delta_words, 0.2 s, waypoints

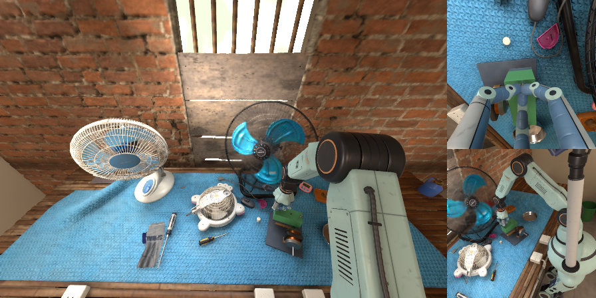R 288 712 434, 0 100 0, 83 0 56, 0, tips 0 -9 144, 6 4 143, -6 6 144. Base. Camera 1569, 0 60 80, 100 0 0

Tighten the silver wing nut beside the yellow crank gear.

R left 3 up 1 near 1 tipaway 0t500501499i499499500m501499500
